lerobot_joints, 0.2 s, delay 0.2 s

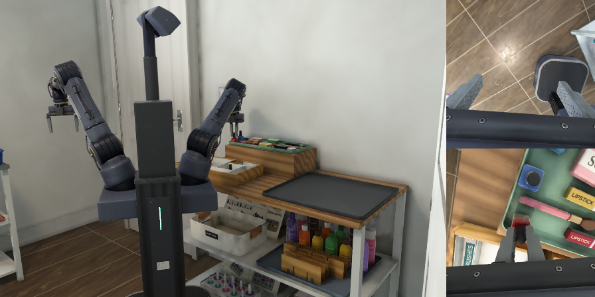R joints 30 38 20 58 -32 81 16, 545 -450 178, 0 0 -100, -45 -89 0, 14. L joints 19 9 -3 83 -18 82 -20, 400 436 275, 0 0 -100, 0 -100 0, 110. Torso joints 485. Base. Camera -1534 2 552, 96 -18 -21, -19 -98 -2
{"right_j1.pos": 30.2, "right_j2.pos": 38.0, "right_j3.pos": 20.0, "right_j4.pos": 58.4, "right_j5.pos": -32.0, "right_j6.pos": 81.0, "right_j7.pos": 15.8, "right_grip.pos": 13, "left_j1.pos": 18.7, "left_j2.pos": 8.6, "left_j3.pos": -3.0, "left_j4.pos": 82.6, "left_j5.pos": -18.3, "left_j6.pos": 81.6, "left_j7.pos": -20.0, "left_grip.pos": 100, "t1.pos": 484.9, "forward.pos": 0.0, "left.pos": 0.0, "turn_left.pos": 0.0}

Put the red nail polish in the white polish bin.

{"right_j1.pos": 30.5, "right_j2.pos": 37.7, "right_j3.pos": 22.0, "right_j4.pos": 56.7, "right_j5.pos": -32.9, "right_j6.pos": 83.6, "right_j7.pos": 15.9, "right_grip.pos": 7, "left_j1.pos": 18.6, "left_j2.pos": 8.5, "left_j3.pos": -2.9, "left_j4.pos": 82.5, "left_j5.pos": -18.3, "left_j6.pos": 81.9, "left_j7.pos": -20.0, "left_grip.pos": 100, "t1.pos": 483.5, "forward.pos": 0.1, "left.pos": 0.1, "turn_left.pos": 0.0}
